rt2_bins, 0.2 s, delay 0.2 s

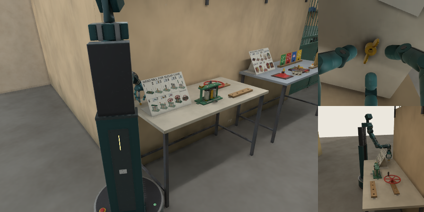R 537 -145 51, 0 0 -100, -31 95 0, 44, tips 0 -31 153, 26 15 152, -26 15 153. Base. Camera -1264 -125 797, 91 -9 -41, -11 -99 -3

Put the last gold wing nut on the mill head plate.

0 128 128 118 128 128 128 178 128 128 128 128 128 128 128 128 128 128 128 128
